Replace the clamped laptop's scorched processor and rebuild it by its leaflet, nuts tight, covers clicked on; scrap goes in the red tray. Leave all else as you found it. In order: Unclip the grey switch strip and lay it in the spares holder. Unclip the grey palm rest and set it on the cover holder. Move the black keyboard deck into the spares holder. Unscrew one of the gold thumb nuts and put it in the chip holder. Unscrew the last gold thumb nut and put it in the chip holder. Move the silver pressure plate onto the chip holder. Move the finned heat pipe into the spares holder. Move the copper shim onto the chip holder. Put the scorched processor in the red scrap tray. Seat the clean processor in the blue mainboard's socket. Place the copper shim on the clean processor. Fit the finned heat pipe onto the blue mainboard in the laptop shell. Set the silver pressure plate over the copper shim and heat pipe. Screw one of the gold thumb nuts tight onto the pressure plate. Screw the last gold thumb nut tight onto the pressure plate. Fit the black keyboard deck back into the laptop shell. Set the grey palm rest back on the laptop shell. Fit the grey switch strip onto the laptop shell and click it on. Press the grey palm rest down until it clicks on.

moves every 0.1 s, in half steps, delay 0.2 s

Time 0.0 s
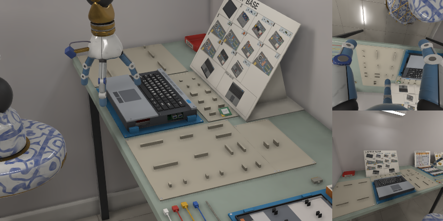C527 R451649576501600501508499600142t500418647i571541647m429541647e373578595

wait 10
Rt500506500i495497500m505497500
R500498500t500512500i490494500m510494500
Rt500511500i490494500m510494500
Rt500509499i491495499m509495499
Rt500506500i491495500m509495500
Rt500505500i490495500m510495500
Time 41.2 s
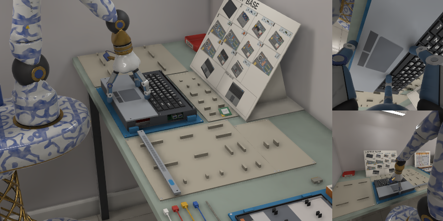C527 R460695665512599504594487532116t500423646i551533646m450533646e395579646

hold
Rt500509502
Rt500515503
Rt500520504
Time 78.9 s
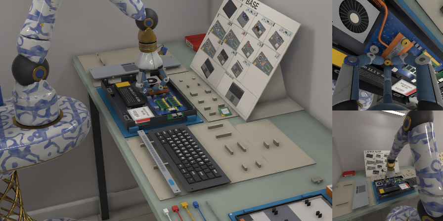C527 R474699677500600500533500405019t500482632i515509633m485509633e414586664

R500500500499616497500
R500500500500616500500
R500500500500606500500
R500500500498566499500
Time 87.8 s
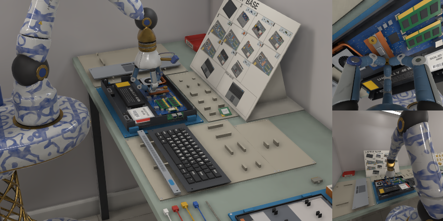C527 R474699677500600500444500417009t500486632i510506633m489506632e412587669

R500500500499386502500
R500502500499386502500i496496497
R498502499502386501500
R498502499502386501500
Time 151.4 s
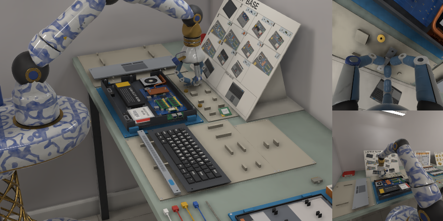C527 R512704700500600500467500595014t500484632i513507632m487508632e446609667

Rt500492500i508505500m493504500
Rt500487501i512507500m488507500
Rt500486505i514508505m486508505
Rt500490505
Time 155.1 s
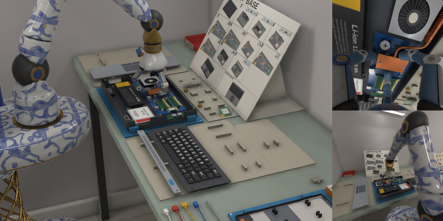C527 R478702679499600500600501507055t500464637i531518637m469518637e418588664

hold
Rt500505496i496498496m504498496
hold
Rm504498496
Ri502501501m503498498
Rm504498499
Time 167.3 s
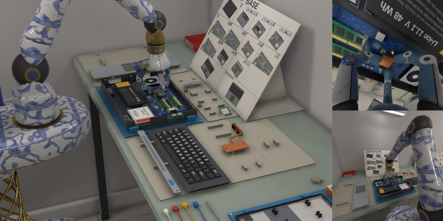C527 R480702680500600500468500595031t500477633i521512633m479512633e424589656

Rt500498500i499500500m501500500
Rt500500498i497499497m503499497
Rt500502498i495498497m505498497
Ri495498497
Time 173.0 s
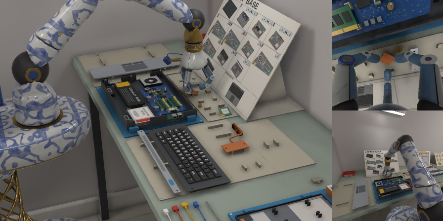C527 R512702683500600500544500590037t500473632i523513633m477513632e443604663

R491456500500492500500t500505498i493496497m506496497
R459456497500470500500t500502500i498499500m501499500
R423470493500446500500t500503499i496498498m504498498
R402482491500430500500t500509496i488493493m512493493
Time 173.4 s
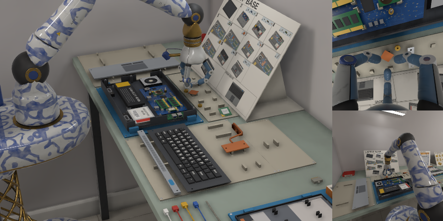C527 R510697683500600500539500592030t500476631i519511631m480511631e441602663

R396492493499426502500t500499501i500500501m500500501
R403504494499430502500t500504498i493496497m507496497
R419512493499442502500t500497503i506504504m494503504
R451522495499464502500i505503503
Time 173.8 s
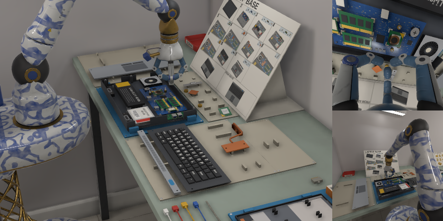C527 R489694681501600500490500599019t500480630i514508629m485508629e427590657

R480526499499486502500
R496518500m498502502
R498506499m499501501
R498502499500500500500
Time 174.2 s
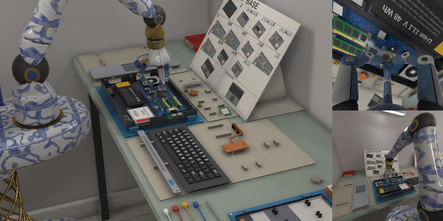C527 R480699680500600500468500595026t500479632i518511632m482510632e421587655

R500500500
hold
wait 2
R500510500
R502520501
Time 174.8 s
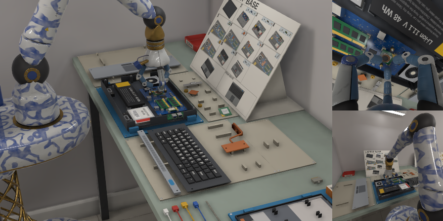C527 R480699680500600500468500595027t500478633i519511632m481511633e422587655

R502520501
R500514500
R498508499
hold
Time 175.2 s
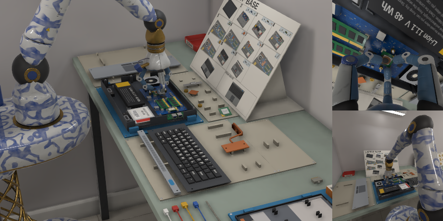C527 R481702680500600500468500595027t500478633i519511632m481511633e424588655

hold
Rt500505500i496498500m504498500
hold
Rt500505500m504498501
Rt500499500i501500501m503498501
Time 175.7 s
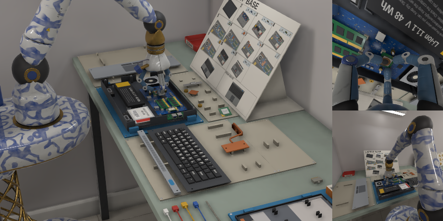C527 R480703680500600500468500595027t500479633i518511632m481511632e424589655

Rt500501499i498498499m501499499
Rt500503497i495497497m504497497
Rm503498497
hold
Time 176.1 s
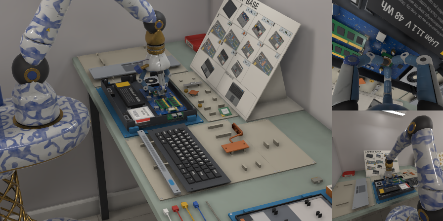C527 R480703680500600500468500595022t500481633i516509633m485509633e424589655

hold
R500494500i496497498
R500484500
R502464501
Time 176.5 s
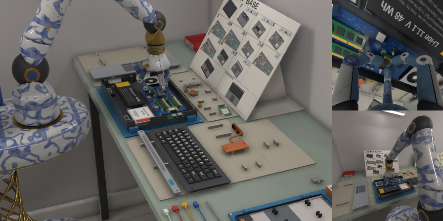C527 R480703680500600500468500595022t500481632i516510632m484509632e424589655

R502446505500502500500
R506444532500506500500
R511454564500512500500
R516474589500516500500e513514540
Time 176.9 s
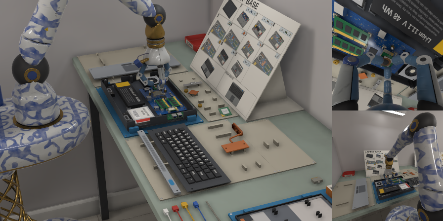C527 R481696681500600500468500595022t500481632i516510633m484509632e420587654

R516490602500518500500
R516500606500518500500
R518502607502518501500
R518502607502518501500
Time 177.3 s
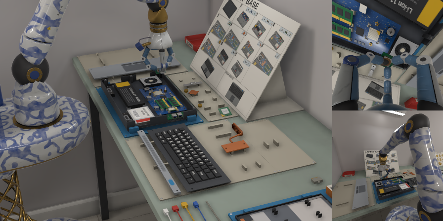C527 R484689698500600500479501598022t500481632i516510633m484509632e422589662

R517502605501520498500
R514502597501518498500
R513500585503516499500
R512500562503512499500
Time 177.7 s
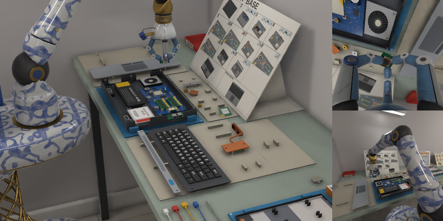C527 R487689721500600499493501600022t500481632i516510633m484509632e429598674

R507500539
R504500520501502498500
hold
hold
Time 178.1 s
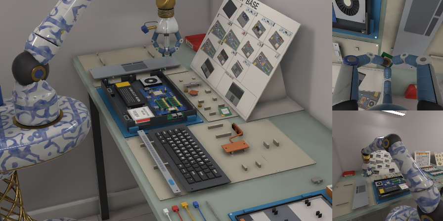C527 R490689735500600500501500600022t500481632i516510633m484509632e433605683

hold
R501500498502500501500
Rt500503499i495497497 B500501500
R500498500 B500506500
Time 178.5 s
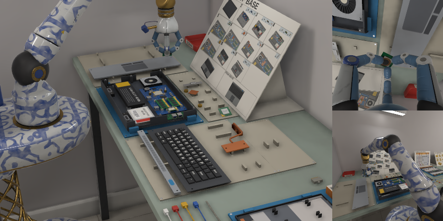C527 R490689736500600500502500600022t500481632i516510633m484509632e433606683

B500515500
B501526500
B501534500
B501541499
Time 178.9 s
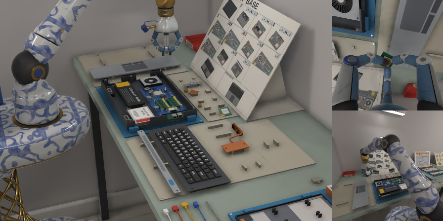C527 R489689739500600501502499600022t500481633i516509633m484509632e432606686

B500545499
B500546500
B501544500
B501539499
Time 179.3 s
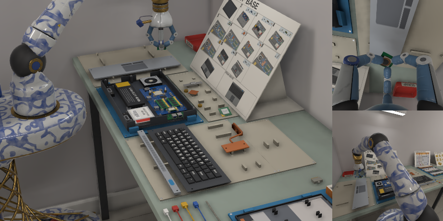C527 R485689752500600500502500600022t500481633i516509633m484509632e427606702

B501532499
B500523500
R501500498 B500513500
hold
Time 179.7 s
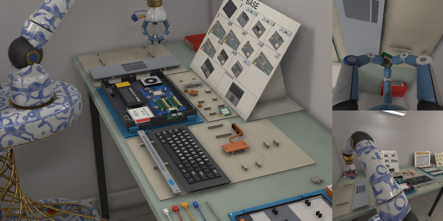C527 R478689771500600500502500600022t500481633i516509633m484509632e422606717

hold
hold
hold
R517500511504500496500
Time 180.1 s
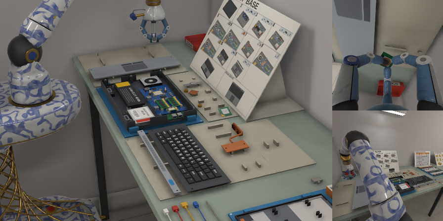C527 R478689774500600500502500600022t500481633i516509633m484509632e421606720

R535502524508500488500
R554506539513500482500
R571508551518500478500
R580508556522500475500
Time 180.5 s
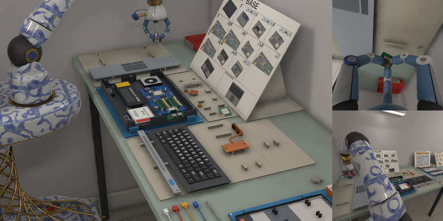C527 R481689776504600503502497600021t500481633i516509633m484509632e422607721

R580508558522500473500
R582506559523500471500
R583506557523500471500
R583508557523502471500
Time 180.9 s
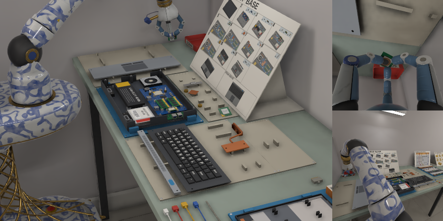C527 R498691788520597517500483599021t500481633i516509633m484509632e427615725

R581508556521502472500
R574508553520500474500
R564508546518500478500i495496496m504499498
R543510530513500484500
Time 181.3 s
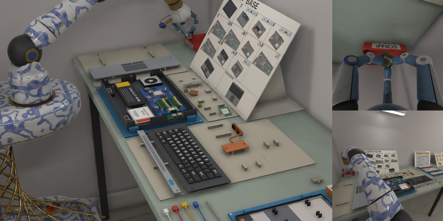C527 R516692801538588530496469595021t500481633i516509633m484509632e432627729

R525514517507500490500
R512508508505500494500
hold
hold
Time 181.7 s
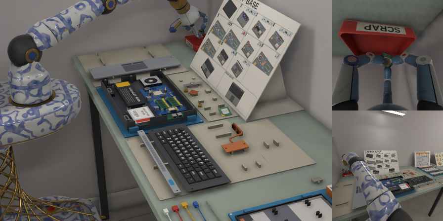C527 R525694808547580538491462592021t500481633i516509632m484509632e435637731

hold
hold
R502508505504500497500
R502518510504500496500
